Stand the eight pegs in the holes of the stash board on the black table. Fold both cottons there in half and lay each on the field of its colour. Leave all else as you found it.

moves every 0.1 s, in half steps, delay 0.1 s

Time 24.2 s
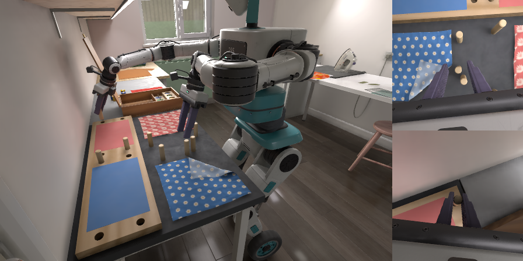C529 R371598483450586505511500599018e461532528 L486593414472595485452500588047e520526350

hold
hold
R500506498 L500510500
R500512498 L500520502
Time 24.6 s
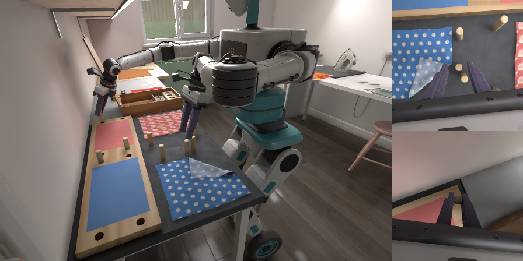C529 R371599483450587505511500599018e461532528 L487594414473595485452500588047e520527350

R500516498 L500530502
R500516500 L500538500
R500518500 L500542498
R500520500 L500540500
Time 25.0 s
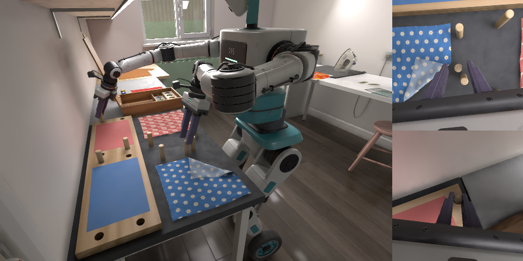C529 R371603483450587505511500599018e461534528 L487601414473595485452500588047e520530351

R500518500 L500532500
R500512500500500500514 L500524500500500500468e500506502
R500506500 L500514500
L500506500
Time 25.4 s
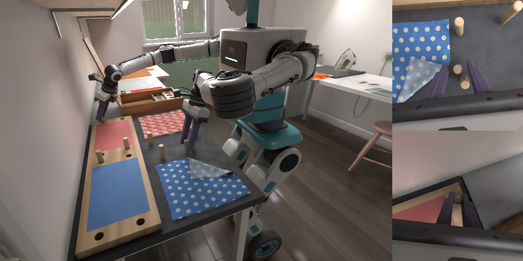C529 R370606483450587505511500599018e461535527 L487608414473595485452500588045e520534351

R502504500
hold
R500500500
hold
